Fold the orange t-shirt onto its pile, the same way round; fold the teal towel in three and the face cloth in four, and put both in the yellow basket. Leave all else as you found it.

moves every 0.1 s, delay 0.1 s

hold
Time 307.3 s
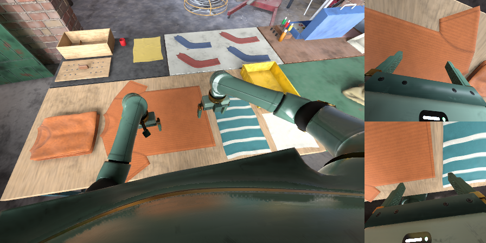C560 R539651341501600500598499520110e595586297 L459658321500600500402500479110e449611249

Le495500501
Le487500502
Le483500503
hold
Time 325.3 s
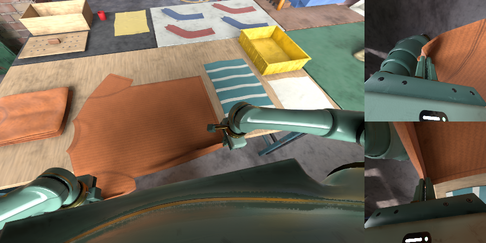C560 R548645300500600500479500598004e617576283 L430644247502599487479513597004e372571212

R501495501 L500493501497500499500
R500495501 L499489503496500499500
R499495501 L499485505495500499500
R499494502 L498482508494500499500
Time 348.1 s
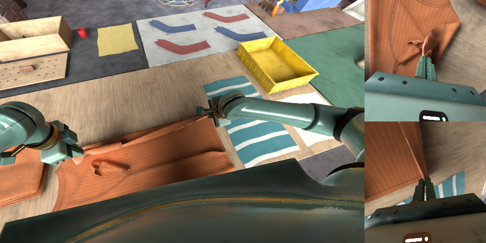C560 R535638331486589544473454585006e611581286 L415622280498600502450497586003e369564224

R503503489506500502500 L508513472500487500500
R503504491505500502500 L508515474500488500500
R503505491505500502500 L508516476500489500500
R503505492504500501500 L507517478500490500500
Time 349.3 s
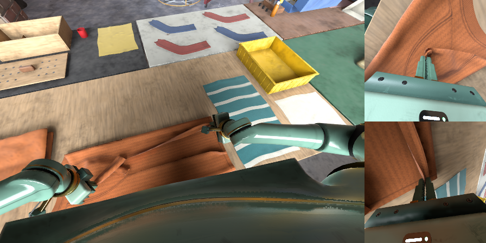C560 R537644322482582555475442578006e616583278 L422643258497600503424496565003e370567213

R501505499 L501509497
R500504499 L501507498
R500503499 L501505499
R500503499 L500503499500499500500
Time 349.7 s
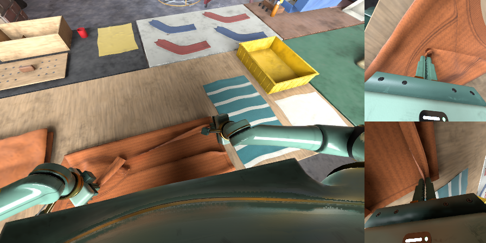C560 R537646322482582555475442578006e616584277 L422646257497600503424496565003e371568212

hold
R500501500
hold
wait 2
R500499499500500500505 L500500499499500499510
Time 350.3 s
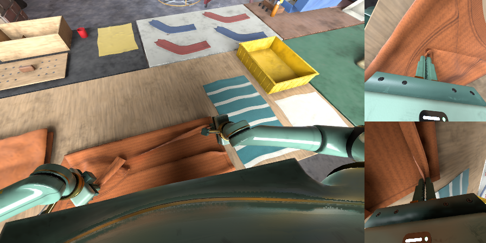C560 R537647322482582555475442578006e615584277 L422646257497600503423496564003e371568212

R501498498499500500514 L501500499498500498515
R501497497498500499500 L503500498497500497500
R501496496498500499510 L505499497497500496511
R501496494498500499500 L505499496496501495500
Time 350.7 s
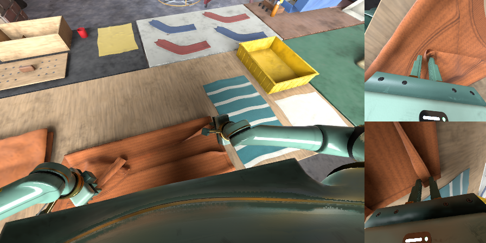C560 R538646321483583553475444579030e616584277 L423646257500600500423501564029e371568212

R503496493498500499510 L505499495496501495511
R503496493497500499500 L506499494496500495500
R503497492496500499500 L507498494495500495500
R503498491494500498500 L508498493494500493500
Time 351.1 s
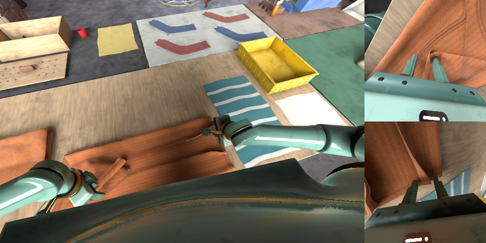C560 R539645319484585550474447581040e617582277 L425646255507600494424510564040e371567213

R503498489491500497500 L509498492493500491500
R503498488489500496500 L510498492492500491500
R504499487488500496500 L510498491492500491500
R505500486488500496500 L511498490492500491500
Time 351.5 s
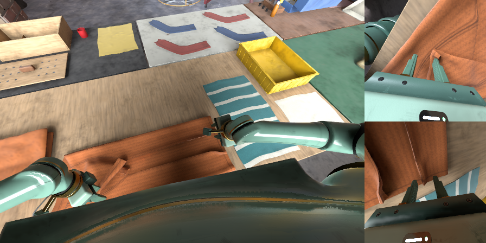C560 R540644314488591539472459587040e616581279 L429645252519597484426525563040e370567213

R505499486489500497500 L511497490493500491500
R504499487491500497500 L509498492494500493500
R503499491494500498500 L506498494495500495500
R501500495497500499500 L504499497
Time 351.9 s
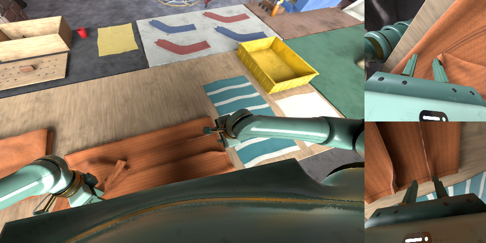C560 R542644309492596526471473592040e616580281 L433645248529592475430539560040e370567214

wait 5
R500500500
hold
hold
R500500500
R499499500499500500500 L500499500
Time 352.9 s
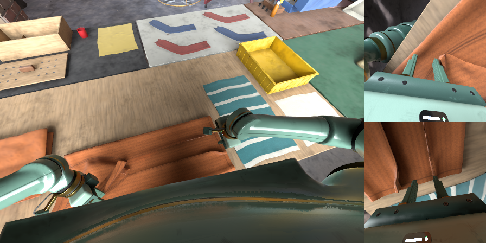C560 R542644308492597524471475592040e616580281 L434644247531591473430541559040e371567214

R498496500 L500496501501502499500
R495492499499501500500 L499493502501504498500
R491489497498503500500 L498490504502505498500
R488487497497504499500 L498488506503506498497
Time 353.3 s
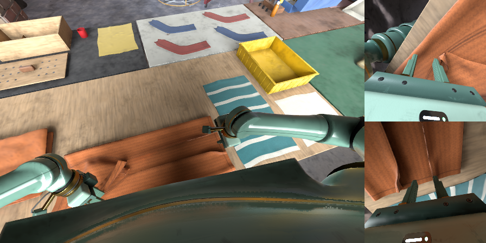C560 R540641307493597522472477593040e614581282 L433642248531591473434541563040e370566214

R486488497496504499500 L497488508503508498500
R483490496495504499500 L496489510504510499500
R480493495495505499500 L495491514506513500500
R478494495495506499500 L495492517508516500500
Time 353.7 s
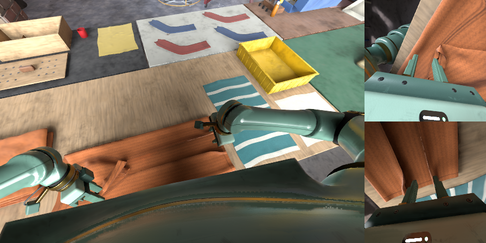C560 R533637306495599516478483596040e607584288 L432637253529592475444538574037e370565216

R475494494495507499500 L495493520508517500500
R473495493495506499500 L496494522508517501500
R471496493495506499500 L496495524508516501500e505512510
R470496492495506499500 L496496525509517501500
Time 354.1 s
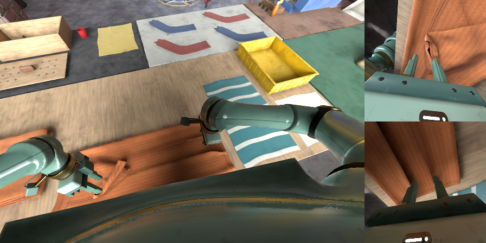C560 R522635303498600510487490599040e595587295 L430635262523595479464528589037e371568220

R469496491495507499500 L497498523508517501500
R470497490495507499500 L497499523507517501500
R472498490495506499500 L497500522506517501500
R473498490495506499500 L497500522505517501500
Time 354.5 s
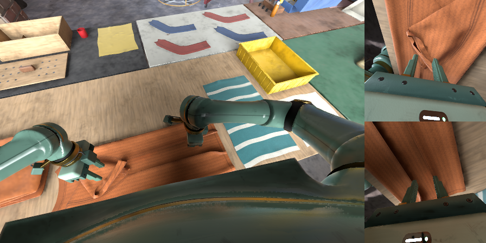C560 R510634300500600503497497600040e581588301 L428634271517597484487518598037e373573225

R474499490497506500500 L498500521504517501500
R476499490498506500500 L499500522504517501500
R477499489499507500500 L499500522504517502500
R477499489500507501500 L499499522505517502500
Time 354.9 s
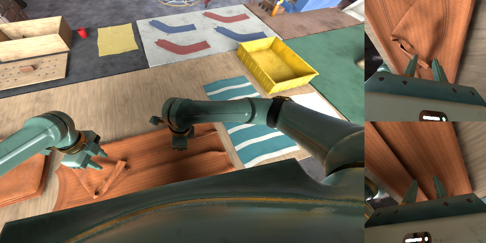C560 R499634295501600499506501600040e570588303 L427635281512598486512513598037e376577232

R477500489500507501500e477505499 L499500522505517501500
R478500488500506500500e477505498 L499500523504517501500
R479500487500506500500 L500500523504517501500
R479499487500506500500 L501499523505517502500
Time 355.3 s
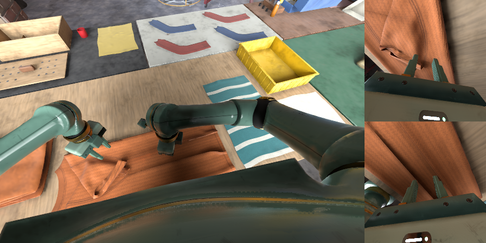C560 R490634291501600499515500599040e560589303 L427635290507599489536508593037e380579239

R479500487500507500500 L501500523505517502500
R480500486500507500500 L501500523504517501500
R481500486500507501500 L501500523504516501500
R481500487500506501500 L502499523504516501500
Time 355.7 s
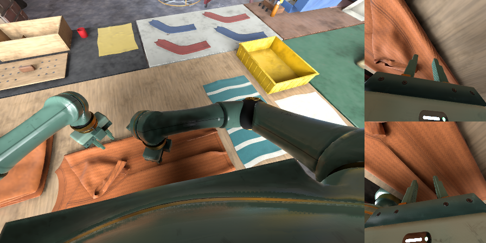C560 R481634285500600499525500597040e551589302 L427635300503600493557504582037e384582245

R483500487500506500500e481503493 L502499521504515501500e511508511
R485500488500505500500 L502499520504513501500
R488500488500504500500 L502500516504512501500
R490500490500504500500 L502499514503510501500
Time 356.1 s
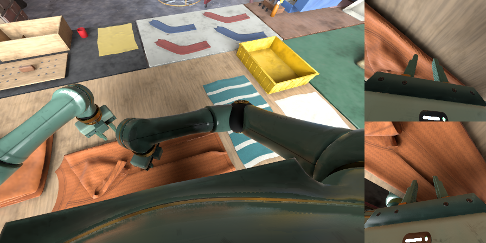C560 R475635280501600499532500595040e543589299 L428634308501600498572501569037e388584249

R493500493 L501500510502507501500
R495500495500502501500 L501500507502505500500
L501500503501502500500
hold
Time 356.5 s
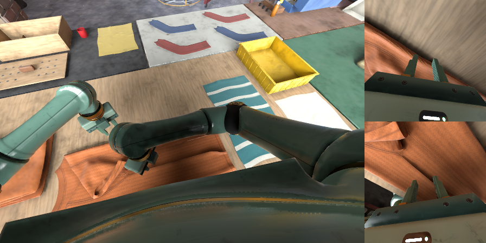C560 R472635278500600499535500594040e541589299 L428635311500600500578500563037e389585251

hold
hold
B499501499
B498504497
B496507494
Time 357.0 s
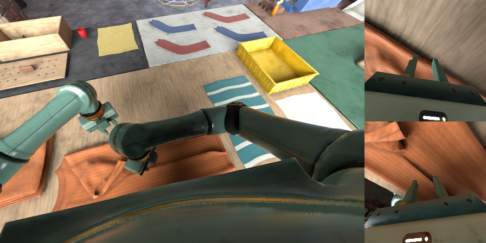C560 R472635278500600499535501594040e541590298 L428635311500600500577500563037e389585251

B494510492
B492514489
B490518486
B487521483
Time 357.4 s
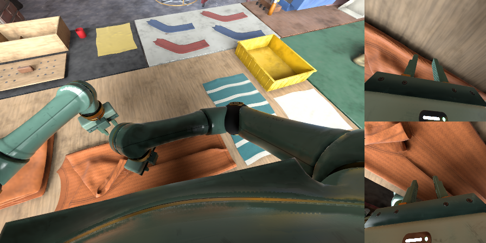C560 R472635278500600499535501594040e540590297 L428635311500600500577500563037e388585251

B486524481
B484527478
B483530476
B481532474
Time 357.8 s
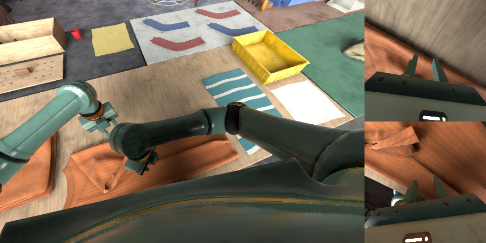C560 R472635278500600499535501594040e540590297 L428635311500600500577500563037e388585251

B480535473
L500499500 B479538471
B478539469
B477540467
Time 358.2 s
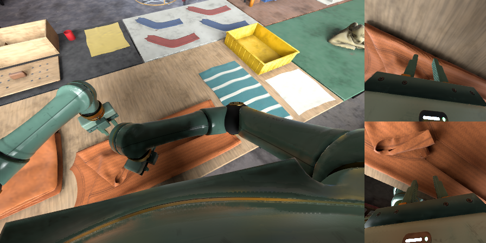C560 R472635278500600499535501594040e540590297 L428635311500600500577500563037e388585251

B476542466
B475544466
B475544466
B475545465
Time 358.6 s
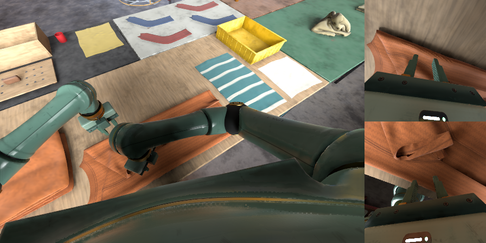C560 R472635278500600499535501594040e540590296 L428635311500600500577500563037e388585251

B475545464
R500500500 B474545464
B474545465
B475544465
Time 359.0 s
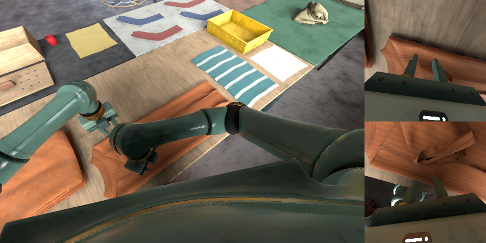C560 R472635278500600499535501594040e540590296 L428635311500600500577500563037e388585251

B476543466
B476542467
B477541468
B478539469
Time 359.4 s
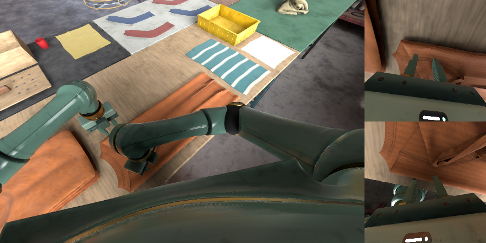C560 R472635278500600499535501594040e540590296 L428635311500600500577500563037e388585251

B479537471
B480535472
B482532474
B483529477
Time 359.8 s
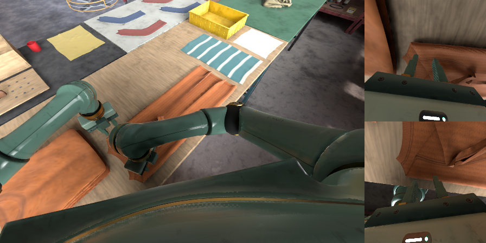C560 R472635278500600499535501594040e540590297 L429635311500600500577500563037e388585251

B484527479
B486524481
B488520484
B490517487
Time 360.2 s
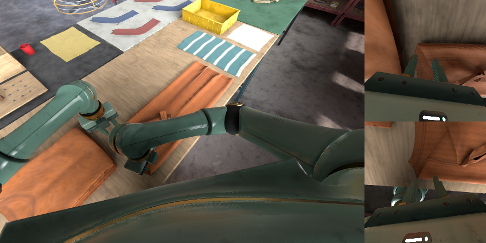C560 R473635278500600499535501594040e541590298 L429635312500600500577500563037e389585251

B492514489
B494510491
B496506494
B498503498
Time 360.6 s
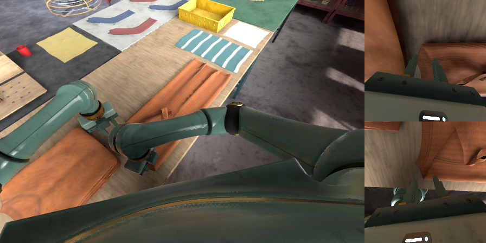C560 R473635278500600499535501594040e541590299 L429635311500600500577500563037e390585251

hold
hold
R501503501500499500500 L501503501
R502507503500498500500 L502506502500501500500
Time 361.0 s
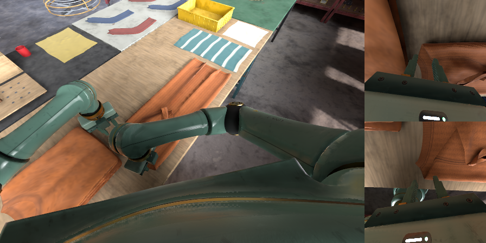C560 R472635278500600499535501594040e541590298 L428635311500600500577500563037e390585251

R503510505500496500500 L502510503
R503512506500495500500 L502512504500502500500
R503513506501495500500 L503513504
R503514506501496500500 L503513505501502500500
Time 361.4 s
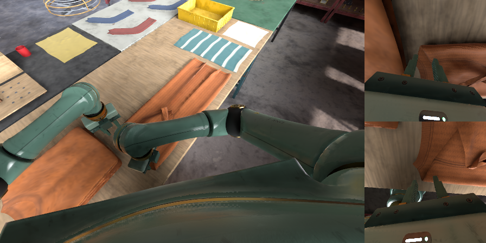C560 R474640280500600499530501595040e543592297 L429639313500600499579500562037e392587252

R503513506500495500500 L503513505
R503513506500495500500 L502513504500502501500
R503511505500496501500 L502511504
R503509504501497501500 L502508503500501500500
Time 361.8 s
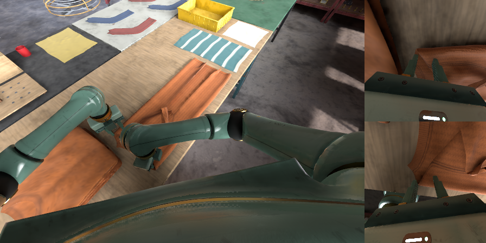C560 R475645283500600500523500597040e546594295 L430645315500600499580501560037e395590253

L501504501
L500501500
hold
R500500500
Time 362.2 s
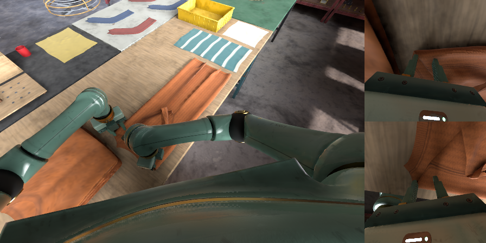C560 R475647284500600500521500598040e546595295 L430646316500600500580500559037e396590253

hold
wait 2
R500502500 L500502500
R501507500 L500507500
R501510500 L501509499
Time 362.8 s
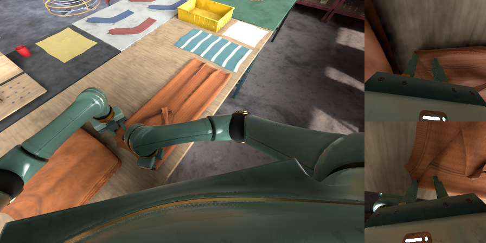C560 R475648284500600500521500598040e547595294 L430648316500600500580500560037e396591253

R501507500 L501507499
R500504500500500500497 L500504500
R500503500 L500503500
L500503500
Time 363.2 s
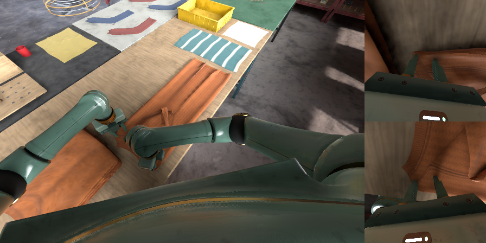C560 R475650284500600500521500598040e547596294 L430650316500600500580500560037e397591253

R500502500500500500508
hold
R500502500 L500503499
R500503501500500500496 L500503500500500500495
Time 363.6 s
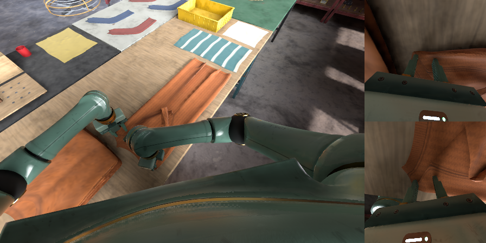C560 R475650284500600500521500598038e547596294 L430650316500600500580500560037e397592253

R501502502 L501503500
R501502503499500500494 L502503501500500500495
R501503503 L502502501
R501502503500500500494 L502502501499500500495
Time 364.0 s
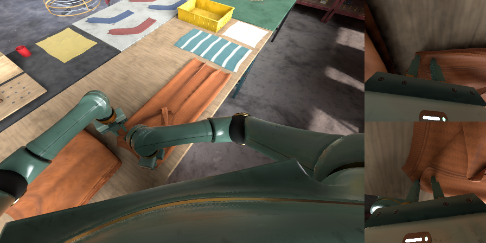C560 R475650285500600500521500598029e547596294 L431650316500600501580500560027e397592253

R501502504 L502503501
R501503503500500500495 L502503501500500500495
R501502504 L503503502
R501502503499500500495 L503503502500500500494
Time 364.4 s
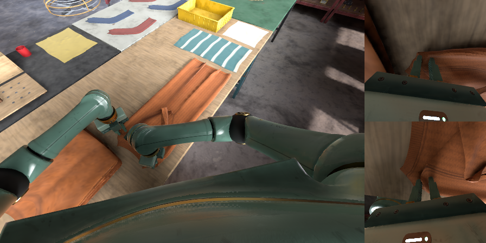C560 R476650286500600500521500598018e547596295 L432650317500600501580500560019e398592254

R501503504
R501503504500500500493 L502503501499500500493
R502502505500500500493 L503502502499500500493
L503503501
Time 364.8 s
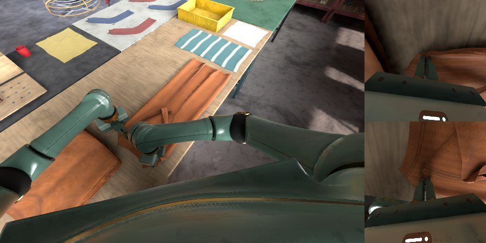C560 R476650287500600500521500598005e548596295 L433650318500600500580500560006e399592255

R501503503 L502503501
hold
hold
hold
R501502501
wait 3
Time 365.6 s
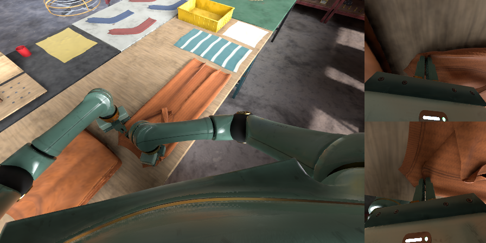C560 R476650288500600500521501598005e548596295 L433650318500600500580500560006e399592255

hold
R501500502 L501501500
R502498503 L502498501
R503494505 L503494503
R504489505 L504490504
R505486505 L505486506500500500495
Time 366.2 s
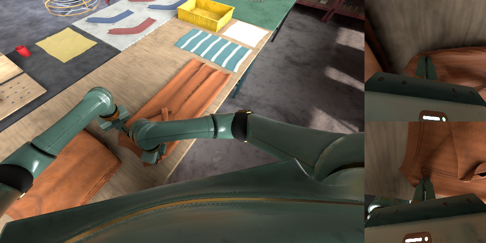C560 R477648289500600500521501598004e549594296 L434647319500600500580500560004e399591256

R505485507 L506485507
R505484508 L506485508
R506485508500501499500 L506485508
R507485508500503499500 L506485508500498500500
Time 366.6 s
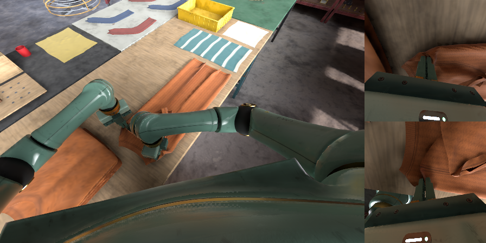C560 R479642292500600500521500598004e551591300 L437641322500600500580500560002e400589260

R507486509500505500500 L506485509501496500500
R507485509500506500500 L507486509500496500500
R507486508500506500500 L507486509500496500500
R507486509500506499500 L507486510500496500500
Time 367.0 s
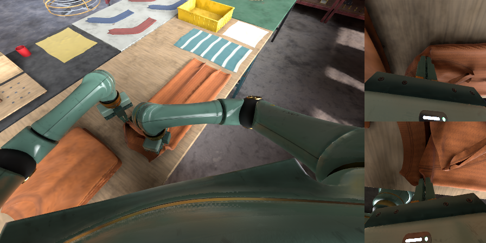C560 R482636296500600500529500596004e554587304 L439636326500600500577500564002e402586265

R508486510500506499500 L506486510500496500500
R508486510500506500500 L507487510500496500500
R509487510500506500500 L508487511500495500500
R509487511500506500500e508493506 L508487511500495500500
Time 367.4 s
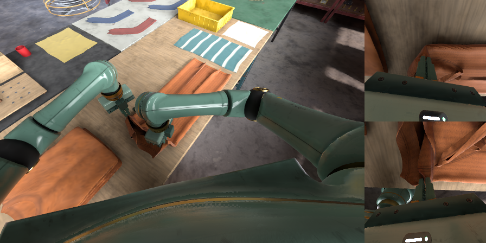C560 R486630300500600500537500593004e557583307 L442630330500600500572500569002e404583270

R509487511500505499500 L508487511500496500500
R509487511500505499500 L508488512500496500500
R508488511500506500500 L508488512501496500500
R509489511500506500500 L508490511501496500500
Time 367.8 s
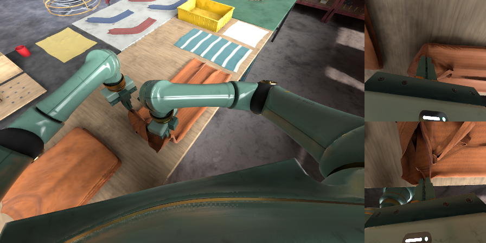C560 R489625305500600500545500589004e560579310 L445625335500600500568500573002e408579275

R509490509500505500500 L508490511500497500500
R507493507500504499500 L506493508500497500500
R504495506 L504495506
R502497503500501500500 L502497503
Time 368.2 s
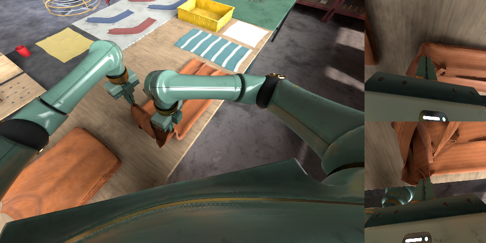C560 R492622308501600500550500587004e563576312 L448622339500600500565500576002e410577278

hold
hold
hold
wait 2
R500500499
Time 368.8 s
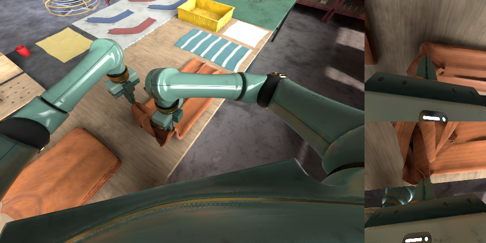C560 R492621309500600500550500587004e563575312 L448622340500600500565500576002e411577278

R500500498
hold
R500499499
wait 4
B501499500
B502497500
